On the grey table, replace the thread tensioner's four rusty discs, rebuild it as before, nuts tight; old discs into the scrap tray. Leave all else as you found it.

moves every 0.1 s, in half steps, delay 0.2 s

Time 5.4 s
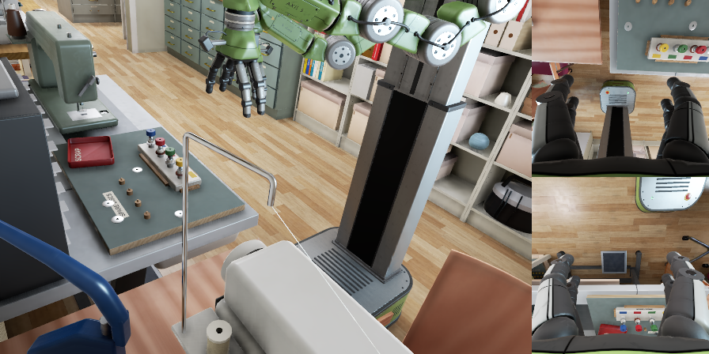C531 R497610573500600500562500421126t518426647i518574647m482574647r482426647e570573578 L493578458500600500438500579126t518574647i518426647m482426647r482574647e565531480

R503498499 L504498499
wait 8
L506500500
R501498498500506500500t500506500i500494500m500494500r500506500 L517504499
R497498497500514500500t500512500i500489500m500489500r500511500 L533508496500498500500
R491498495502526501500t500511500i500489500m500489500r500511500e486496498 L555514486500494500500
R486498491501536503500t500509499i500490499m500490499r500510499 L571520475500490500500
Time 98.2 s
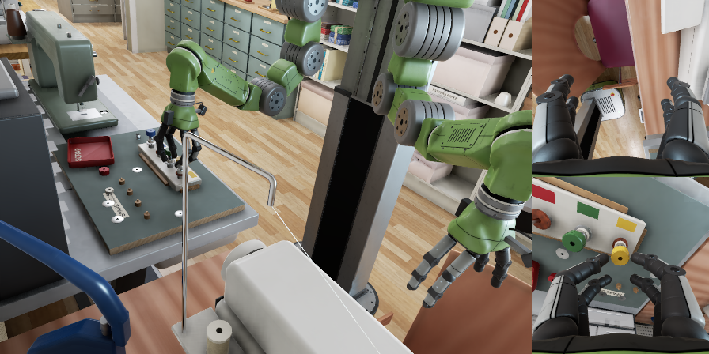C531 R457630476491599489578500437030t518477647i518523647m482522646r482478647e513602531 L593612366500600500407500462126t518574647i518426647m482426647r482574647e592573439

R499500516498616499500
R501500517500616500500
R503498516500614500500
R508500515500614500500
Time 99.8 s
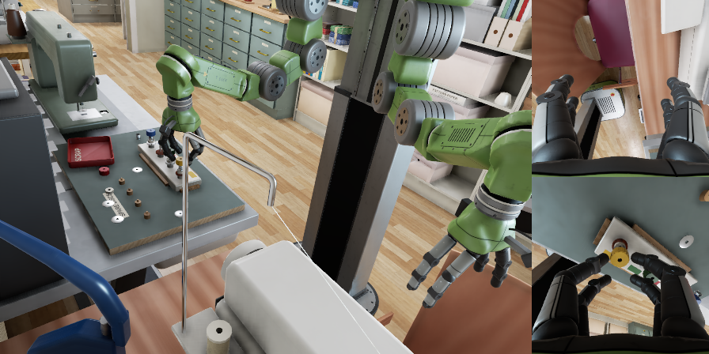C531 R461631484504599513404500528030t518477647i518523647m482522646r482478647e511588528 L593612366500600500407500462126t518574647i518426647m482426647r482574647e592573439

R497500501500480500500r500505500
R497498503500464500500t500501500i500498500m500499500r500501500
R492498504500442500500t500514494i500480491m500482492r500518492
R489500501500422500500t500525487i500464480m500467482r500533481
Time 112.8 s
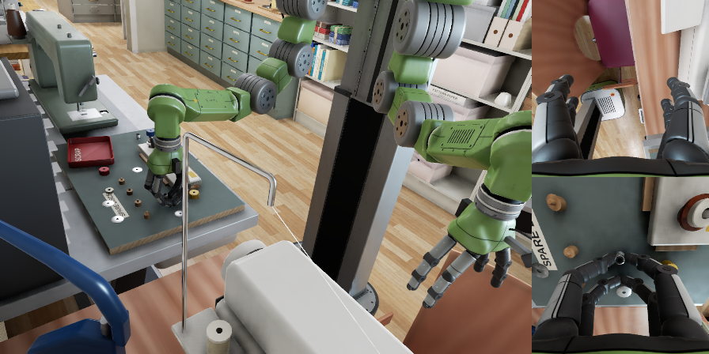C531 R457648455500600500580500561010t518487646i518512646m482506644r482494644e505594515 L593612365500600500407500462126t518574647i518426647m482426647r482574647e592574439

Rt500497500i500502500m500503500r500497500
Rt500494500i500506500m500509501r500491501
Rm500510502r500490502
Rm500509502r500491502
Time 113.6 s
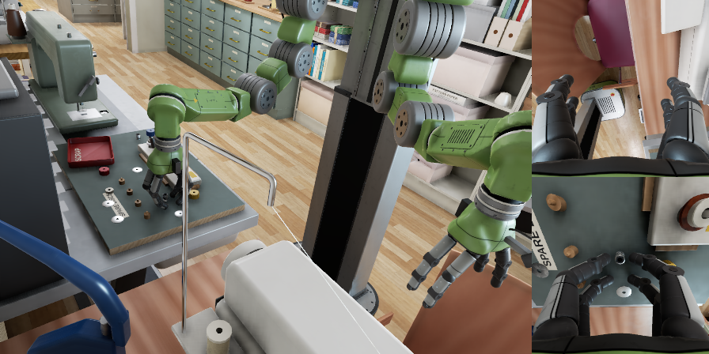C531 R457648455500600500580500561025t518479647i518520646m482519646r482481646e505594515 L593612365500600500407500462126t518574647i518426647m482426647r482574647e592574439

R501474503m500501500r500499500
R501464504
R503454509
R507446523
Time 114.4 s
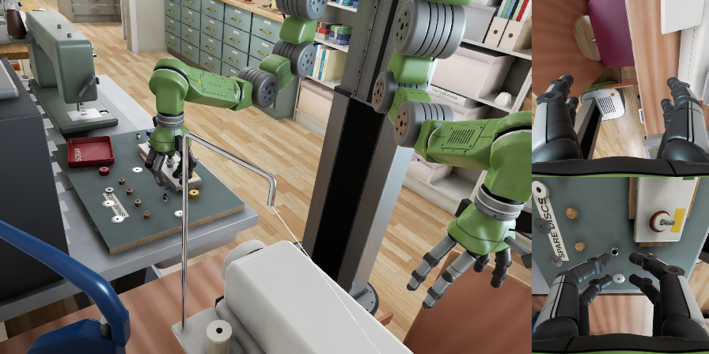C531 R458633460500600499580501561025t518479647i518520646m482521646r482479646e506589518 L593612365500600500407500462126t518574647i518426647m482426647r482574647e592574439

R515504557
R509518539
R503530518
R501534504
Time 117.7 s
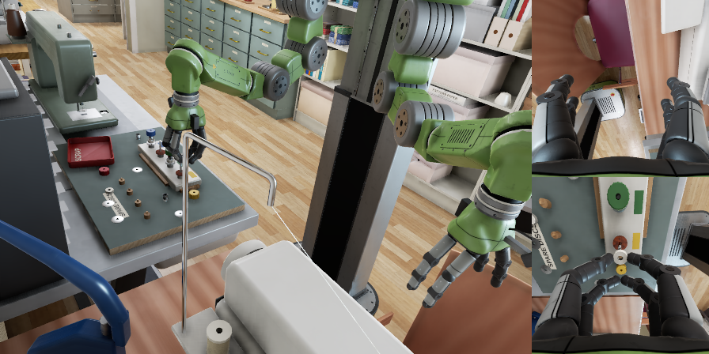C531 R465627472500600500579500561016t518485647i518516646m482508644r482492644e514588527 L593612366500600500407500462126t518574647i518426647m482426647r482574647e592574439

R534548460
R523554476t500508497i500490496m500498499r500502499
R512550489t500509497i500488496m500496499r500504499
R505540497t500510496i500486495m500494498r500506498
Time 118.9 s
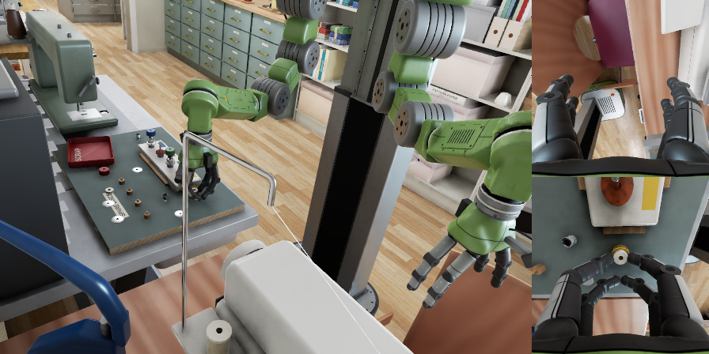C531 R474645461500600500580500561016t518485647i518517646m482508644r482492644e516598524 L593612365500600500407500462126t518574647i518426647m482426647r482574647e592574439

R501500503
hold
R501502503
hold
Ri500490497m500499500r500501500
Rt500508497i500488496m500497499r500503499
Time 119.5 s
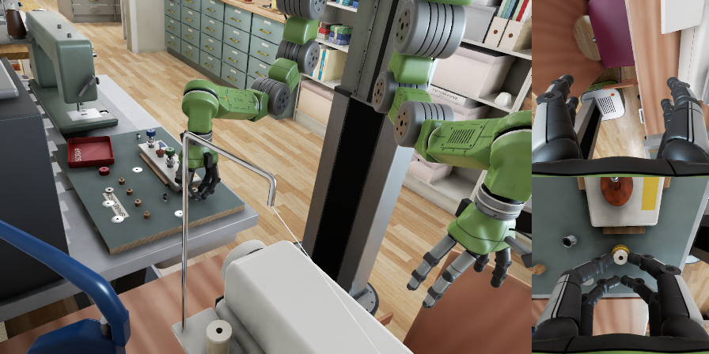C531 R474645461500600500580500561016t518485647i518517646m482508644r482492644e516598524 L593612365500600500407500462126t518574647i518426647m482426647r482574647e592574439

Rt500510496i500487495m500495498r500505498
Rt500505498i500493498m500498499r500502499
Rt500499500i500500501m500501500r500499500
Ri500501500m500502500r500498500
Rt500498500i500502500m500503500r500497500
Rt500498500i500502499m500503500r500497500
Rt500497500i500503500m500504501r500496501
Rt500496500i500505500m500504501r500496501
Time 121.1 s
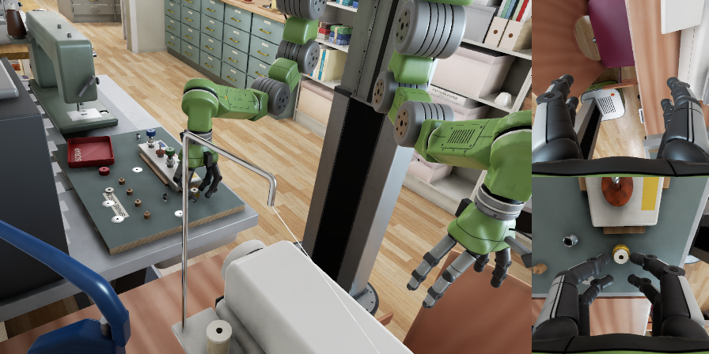C531 R474644461500600500579500561027t518479647i518521646m482520646r482481646e516598524 L593612365500600500407500462126t518574647i518426647m482426647r482574647e592574439

R501486503r500499500
R501492503
R499496502
hold
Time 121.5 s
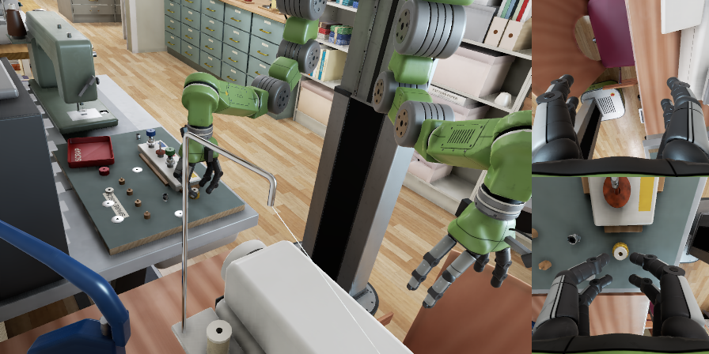C531 R474641461500600500580500561027t518479647i518521646m482521646r482479647e515597524 L593612365500600500407500462126t518574647i518426647m482426647r482574647e592574439

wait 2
Rt500498501i500503501m500503501r500497501
Rt500485504i500515504m500516504r500485504
Rt500466504i500534504m500534504r500466504
Rt500458500i500545500m500545500r500456500
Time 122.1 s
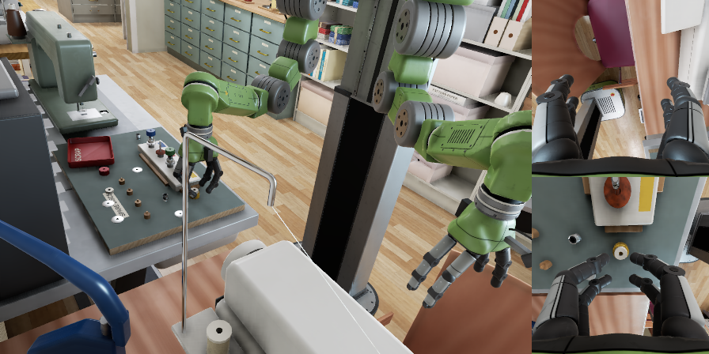C531 R474641461500600500580500561030t518477647i518523647m482522647r482477647e515597524 L593612365500600500407500462126t518574647i518426647m482426647r482574647e592574439

Rt500465496i500538496m500538496r500462496
Rt500479495r500478495
hold
Rt500497499
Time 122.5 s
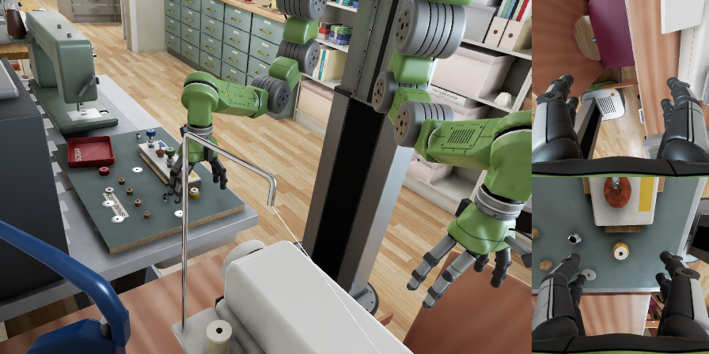C531 R474641461500600500580500561122t518431648i518569648m482569648r482431649e515597524 L593612365500600500407500462126t518574647i518426647m482426647r482574647e592574439

hold
hold
R501496504t500511500i500495500m500494500r500506500
R499492504t500513500i500489500m500488500r500511500
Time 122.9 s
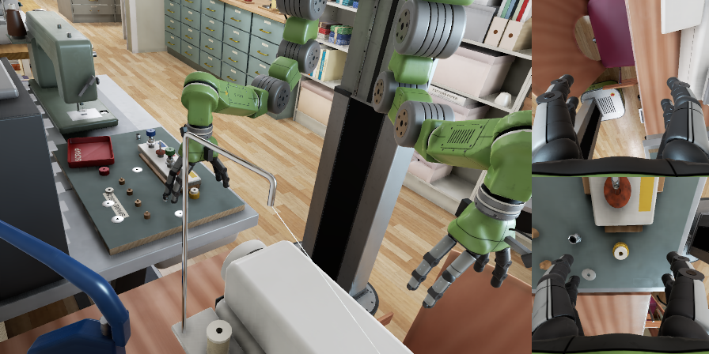C531 R474641461500600500580500561126t518426646i518574647m482574646r482426647e515597524 L593612365500600500407500462126t518574647i518426647m482426647r482574647e592574439

R499488504t500511500i500488500m500488500r500512500
R498486506t500507500i500489500m500489500r500511500
R497482510t500506500i500489500m500489500r500511500
R495478509t500505500i500489500m500489500r500511500
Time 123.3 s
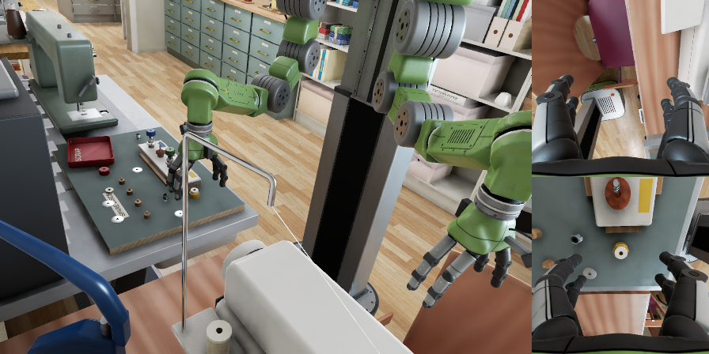C531 R474639462500600500580500561105t518440647i518561647m482560647r482440647e515596524 L593612365500600500407500462126t518574647i518426647m482426647r482574647e592574439

R493474510t500505500i500489500m500489500r500511500
R491470514t500506500i500489498m500489497r500511497
R488470519t500507500i500489493m500488492r500511493
R485470520t500508500i500488488m500487487r500512487
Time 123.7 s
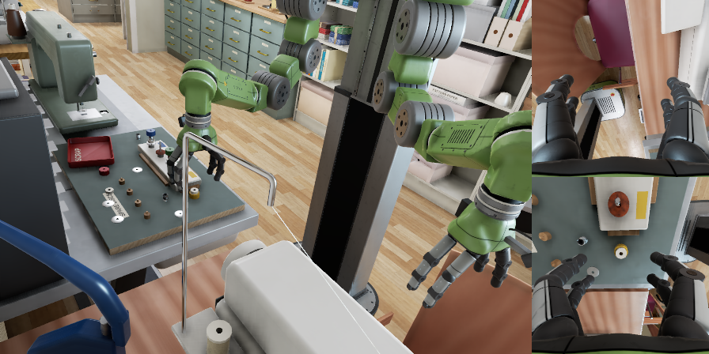C531 R472634463500600500579500561087t518446647i518549647m482548647r482452647e515594524 L593612365500600500407500462126t518574647i518426647m482426647r482574647e592574439

R484472522t500509497i500488486m500488487r500512487
R483478526t500509493i500489490m500490491r500511491
R483486526t500509490i500490495m500491496r500510496
R484492524t500511487i500497499m500497499r500502499
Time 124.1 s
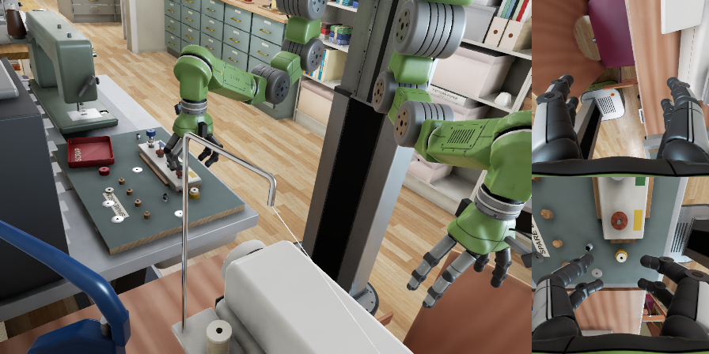C531 R469628468500600500579500561059t518457645i518532633m482531633r482468633e514590526 L593612365500600500407500462126t518574647i518426647m482426647r482574647e592574439

R484496522t500511491i500496500m500497500r500504500
R485498520t500508495m500498500
R488502519t500506499
R491504516t500496503i500495498m500495498r500505498
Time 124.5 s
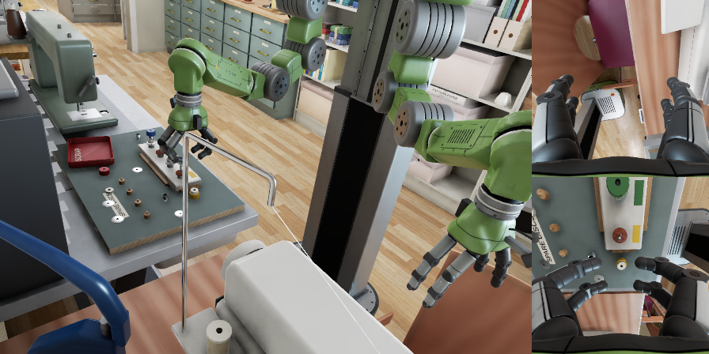C531 R465627472500600500580500561039t518471632i518526631m482526631r482474631e514588527 L593612366500600500407500462126t518574647i518426647m482426647r482574647e592574438

R492504512t500508497i500482492m500482492r500518491
R494504511t500503498i500501500m500501500r500499500
R495504509t500503498
hold
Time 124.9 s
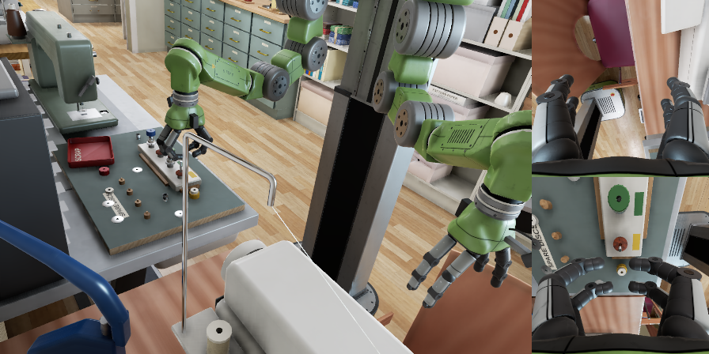C531 R463628475500600500579500561021t518477630i518515627m482515627r482486627e513589529 L593612366500600500407500462126t518574647i518426647m482426647r482574647e592574439

R499500504
hold
hold
hold
R501506503
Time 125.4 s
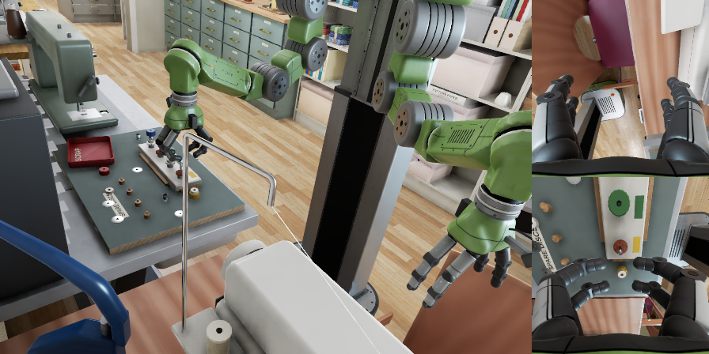C531 R462628476500600500579500561032t518476630i518524630m482524630r482476631e513589529 L593612366500600500407500462126t518574647i518426647m482426647r482574647e592574439

R501514503
R499524502
R499534502
R499542502
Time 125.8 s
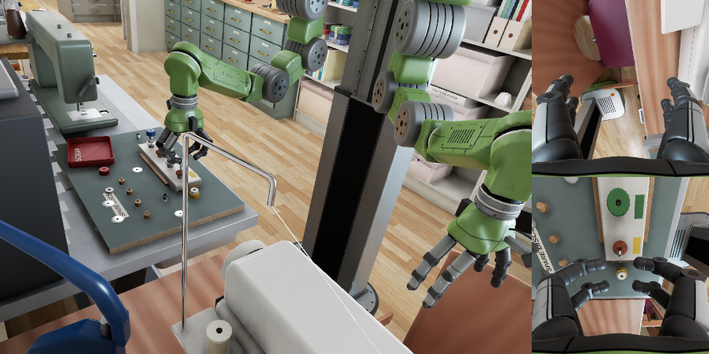C531 R462631476500600500580500561032t518476630i518524630m482524630r482476631e514590529 L593612366500600500407500462126t518574647i518426647m482426647r482574647e592574439

R499542502
R501538503
R501528503
R501520503
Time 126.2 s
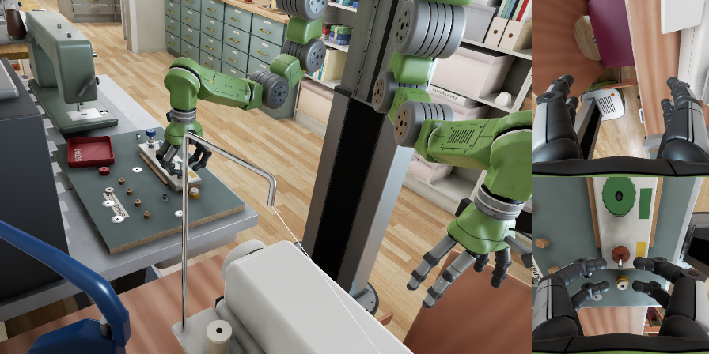C531 R462641476500600500579500561032t518476630i518524630m482524630r482476631e514596530 L593612365500600500407500462126t518574647i518426647m482426647r482574647e592574439

R501512503
hold
R499500502
hold
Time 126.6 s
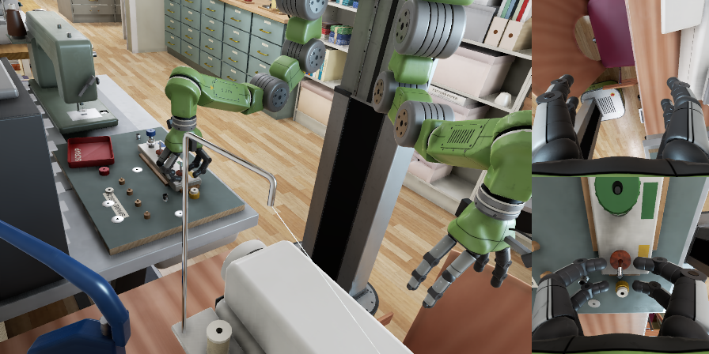C531 R462644476500600500579500561032t518476630i518524630m482524630r482476631e515598530 L593612366500600500407500462126t518574647i518426647m482426647r482574647e592574439

hold
Rt500505500i500498500m500498500r500503500
Rt500507500i500492500m500492500r500505500
Ri500495500m500491500r500505500
R501500503i500495500m500496500r500505500
Rt500497500i500501500m500496500r500505500
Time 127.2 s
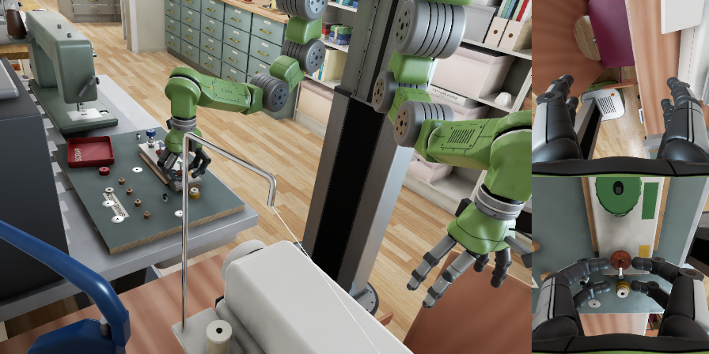C531 R462644476500600500580500561023t518481630i518520630m482520630r482479631e515598530 L593612366500600500407500462126t518574647i518426647m482426647r482574647e592574439

Rt500498499i500498499m500499499r500502499
Rt500501499i500495498m500495498r500504498
Rt500504499i500493498m500495498r500504498
Rt500504499
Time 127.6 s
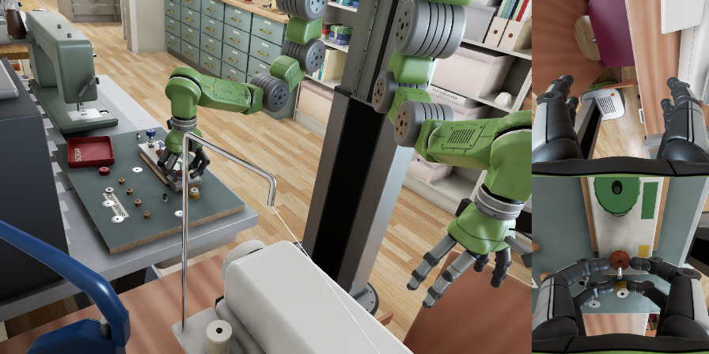C531 R462644476500600500580500561024t518480630i518519630m482516630r482484630e515598530 L593612366500600500407500462126t518574647i518426647m482426647r482574647e592574439

R501494503t500504499i500493498m500497499r500503499
R499488502t500505498i500492497m500497499r500503499
R499478502t500507497i500490496m500496499r500504498
R499470502i500489496m500496499r500504499
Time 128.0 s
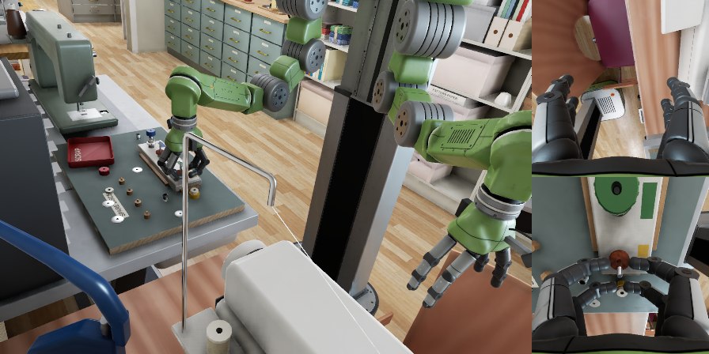C531 R463643476500600500580500561022t518480631i518518631m482511628r482488628e515598530 L593612366500600500407500462126t518574647i518426647m482426647r482574647e592574438

R499464502t500508497i500488495m500496499r500504499
R499464502
R501466503
R496468505500502500500t500506496i500490495m500501500r500499500
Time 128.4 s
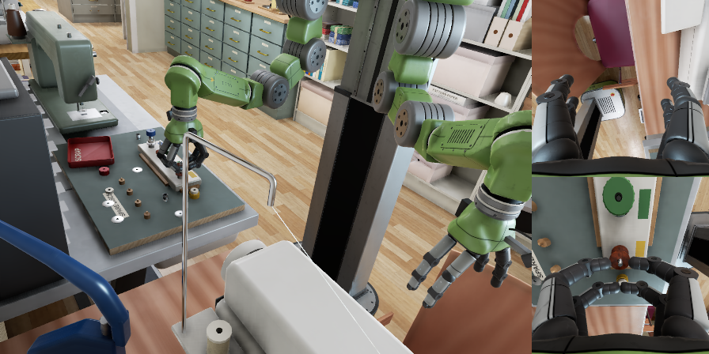C531 R462637476500600500580500561021t518481631i518518632m482507627r482492627e514595530 L593612366500600500407500462126t518574647i518426647m482426647r482574647e592574438

R475474513500512500500t500505497i500492496m500502501r500497501
R451482522500524500500i500493497m500503502r500496502
R424490532500544500500t500504498i500494497m500504502e459484491
R407498539500562500500t500503498r500497501e449486490
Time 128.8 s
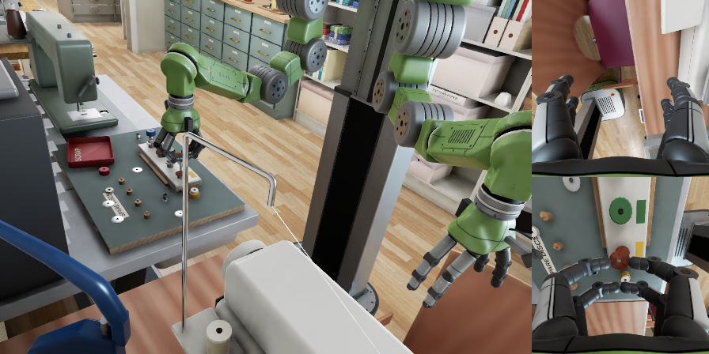C531 R459630477500600500583501555021t518481631i518518631m482507627r482491628e513591529 L593612366500600500407500462126t518574647i518426647m482426647r482574647e592574438

R397502545500568500500i500495498
R397506546500570500500t500504498i500494497m500500499r500500499
R396506548501572503500t500506497i500491496m500497499r500503499
R398510549501570503500t500508496i500488494m500495497r500506497
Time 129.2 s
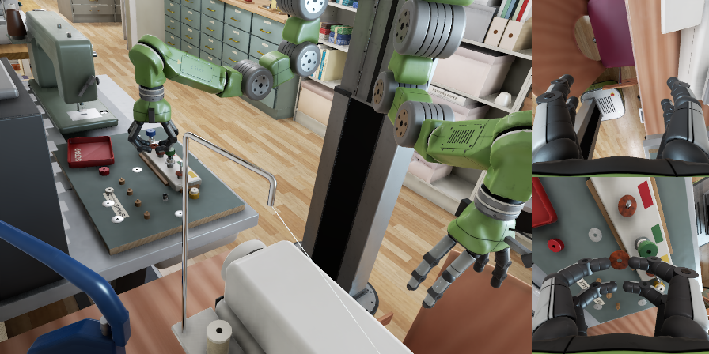C531 R435631487501600500600499506022t518481631i518518631m482511629r482487629e498588526 L593612365500600500407500462126t518574647i518426647m482426647r482574647e592574439

R398516549499570502500m500495498
R399520552499570502500
R404524549499570502500t500507496i500489495m500499500r500500501
R411526547501570504500t500506497i500491496m500502501r500498501
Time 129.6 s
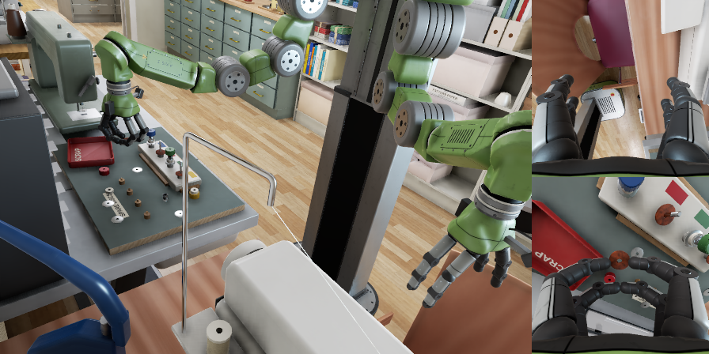C531 R415634496501600500592499460021t518481631i518518631m482506627r482492627e486587526 L593612366500600500407500462126t518574647i518426647m482426647r482574647e592574439

R428526542501570504500t500505498i500492497m500503502r500497502
R445526535499568504500t500504498i500494497m500504502r500497502
R463520524499552504500r500497502
R476514515499532502500t500503498i500495498m500503501r500497501
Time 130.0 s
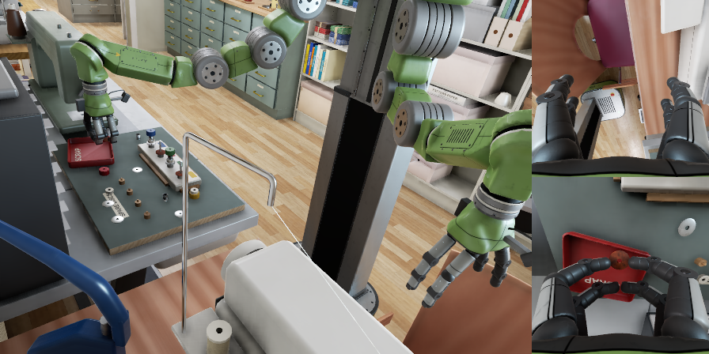C531 R397639505501600500559500419021t518481632i518518632m482508628r482490628e471584528 L593612366500600500407500462126t518574647i518426647m482426647r482574647e592574439

R489508507499514502500i500496498
Ri500495497m500501500r500499500
Rt500505497i500492496m500497499r500503499
Rt500508496i500489494m500494497r500506497
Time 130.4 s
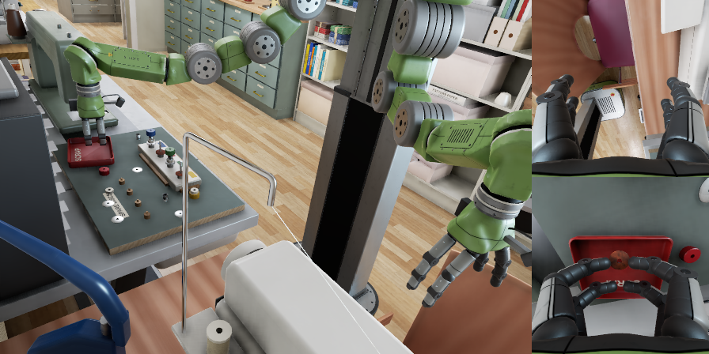C531 R392642508500600500541500409021t518481631i518518631m482511629r482487630e467581529 L593612366500600500407500462126t518574647i518426647m482426647r482574647e592574439

Ri500488494m500494497r500506497
hold
R502498501i500489495m500499500r500501500
Rt500506497i500490496m500501501r500499501
